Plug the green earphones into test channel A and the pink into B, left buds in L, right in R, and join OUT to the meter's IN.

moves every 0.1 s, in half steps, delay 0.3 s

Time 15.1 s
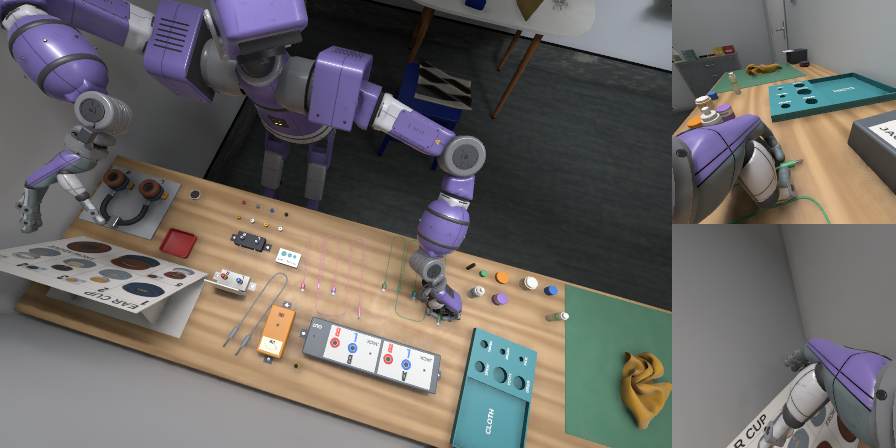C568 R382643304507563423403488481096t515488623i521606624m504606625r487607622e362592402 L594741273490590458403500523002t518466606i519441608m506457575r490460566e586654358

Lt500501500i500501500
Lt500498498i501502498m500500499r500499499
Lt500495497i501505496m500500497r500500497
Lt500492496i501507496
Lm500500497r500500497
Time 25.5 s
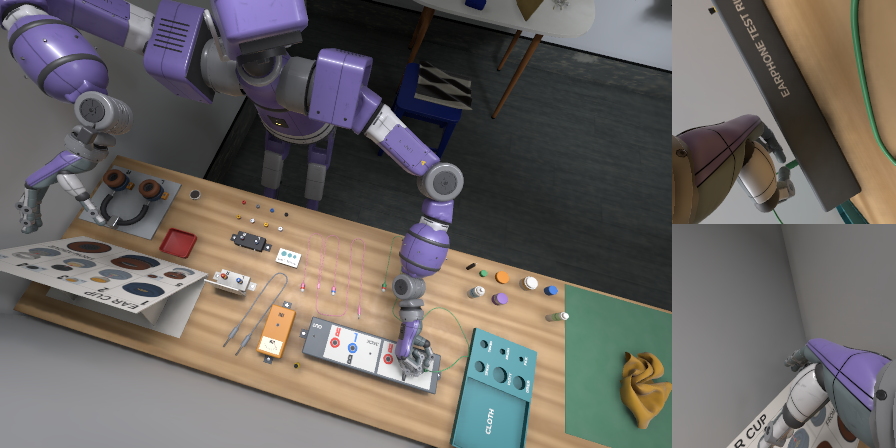C568 R382643304507563423403488481096t515488623i521606624m504606625r487607622e362592402 L575723238565519426576495565004t518467606i518441608m506455563r490457556e577667348

L492482529491480529500m500501505r500500503
L494486530490478530500e510484508
L497486533491478533500r500500501
L500486532491478533500
L501490535490476530500
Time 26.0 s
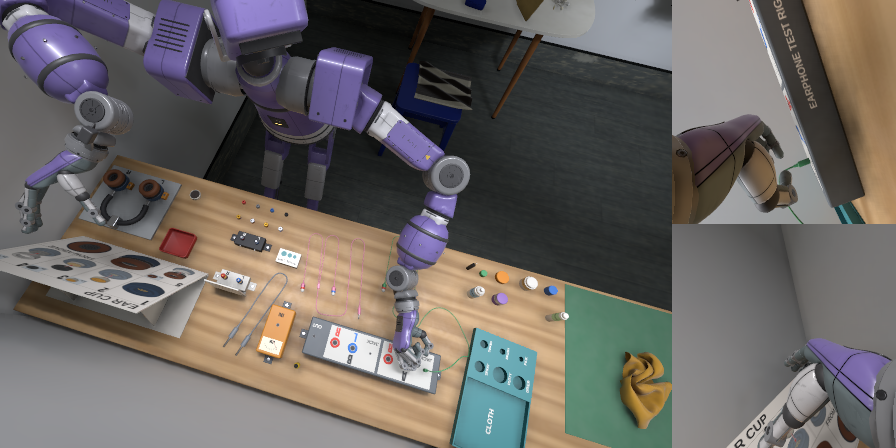C568 R382643304507563423403488481096t515488623i521606624m504606625r487607622e362592402 L573718244569526432568511573011t518472607i518434608m506456573r490460565e580664352

L499492534490478530500
L501492535490478530500
L504492534492478531500
L501496535491478533500
L504496534490478530500
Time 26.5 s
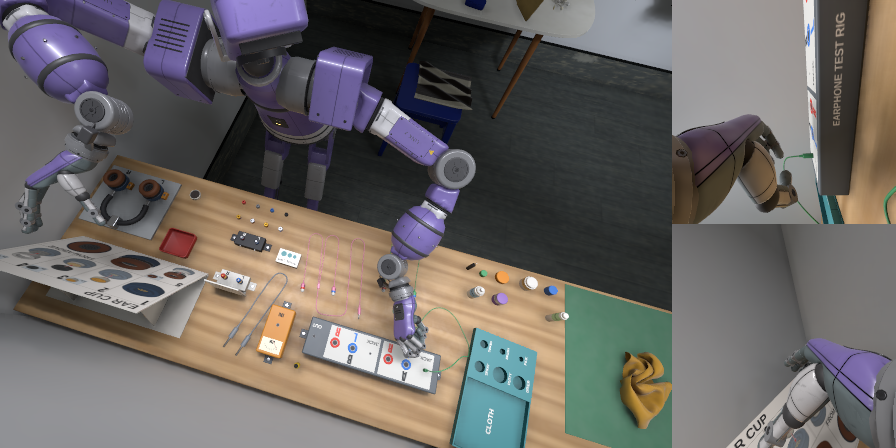C568 R382643304507563423403488481096t515488623i521606624m504606625r487607622e363592402 L573716253572541444545534582011t518471606i518434608m506457574r490460566e583661354

L505496536490476530500
L505496536492476531500
L503498536492478531500
L505500535490478530500
L505500535489478532500
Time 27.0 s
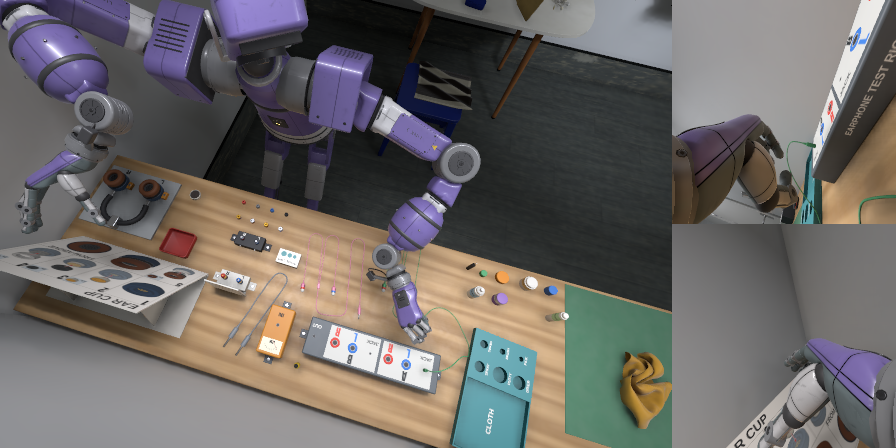C568 R382643304507563423403488481096t515488623i521606624m504606625r487607622e362592402 L574715263568557453517550585011t518471606i518434608m506457574r490460566e585658356

L507500537491476533500
L505500536492478531500
L505502535492478531500
L507502535490478530500
L507504535490478530500
